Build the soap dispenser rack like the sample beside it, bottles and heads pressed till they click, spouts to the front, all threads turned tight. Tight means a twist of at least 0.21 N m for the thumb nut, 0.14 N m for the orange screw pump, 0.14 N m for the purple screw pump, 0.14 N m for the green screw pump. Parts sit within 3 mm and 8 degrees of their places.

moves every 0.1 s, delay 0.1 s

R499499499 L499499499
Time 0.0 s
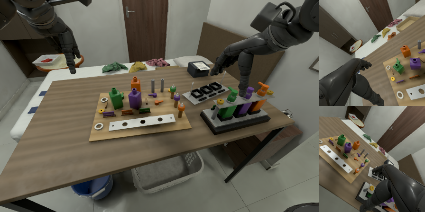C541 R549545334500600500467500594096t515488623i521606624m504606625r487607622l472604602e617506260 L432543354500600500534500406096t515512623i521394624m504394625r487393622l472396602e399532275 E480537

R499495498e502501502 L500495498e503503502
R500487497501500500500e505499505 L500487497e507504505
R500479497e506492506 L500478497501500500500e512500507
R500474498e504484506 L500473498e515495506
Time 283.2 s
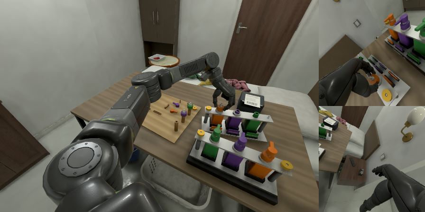C538 R619548212500600500582500558096t515488623i521606624m504606625r487607622l472604602e571511125 L571599377500600499416500554026t515473624i524433626m506433626r490458557l478458552e486558356 E554537

L497499499501452499500t501501500i500497500m500497500
L498499500501453499500t500502500i500497500m500497500
L500499500500455499500i500497500
L501499500500456500500
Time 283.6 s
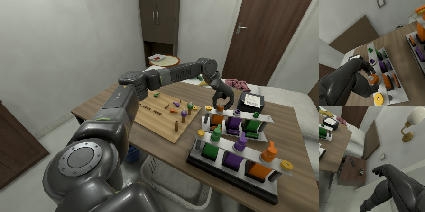C538 R619548212500600500582500558096t515488623i521606624m504606625r487607622l472604602e572511125 L570600377499600500400499500031t515475624i524429626m506429626r490458557l478458552e473557358 E554537

L501499500500455500500t500501500
L501498499500453500500r500500503l500500502
L501499499500451500500i500501500r500501504l501502505
L500499500501448500500r500501503l500501503
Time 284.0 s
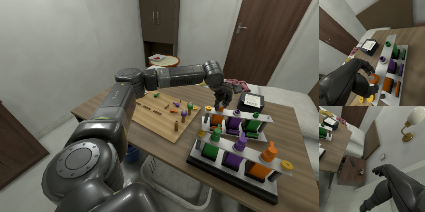C538 R619548213500600500582500558096t515488623i521606624m504606625r487607622l472604602e571511125 L570600377499600499419499441033t515477624i524428626m506429626r490458557l478458552e472554358 E554537

L500499500501445500500r500503504l501503504
L501499500501443500500r500502504
L501499500500442500500t500497500i500504500m500504500r500500505l500501504e553499487
L500499500500443501500t500495500i500506500m500506500r500499503
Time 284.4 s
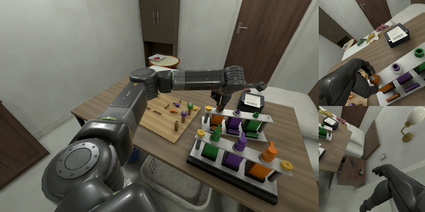C538 R619548213500600500582500558096t515488623i521606624m504606625r487607622l472604602e571511125 L571599377500600500483500401033t515477624i524429626m506429626r490460563l479462557e486555356 E554537

L499499499500451501500i500506500m500506500e546495483
L499500499500488501500t501500500i500506500m500506500e512491496
L499500500499528500500t501497499i499503499m500503498
L498500500499551500500t501492498i499504498m500505497r500500498l501499498
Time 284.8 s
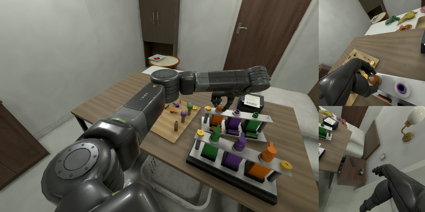C538 R619548213499600500582501558096t515488623i521606624m504606625r487607622l472604602e571512126 L570599377500600501539501408027t514475625i524434626m506433627r490460566l478461560e501553351 E554537

L498500499499556500500m500503498r500500497
L498500499500556500500l501499497
L499500499500556500500t499493499r500500497
L499499500500554499500i499505499m500504499r500500497l500500498
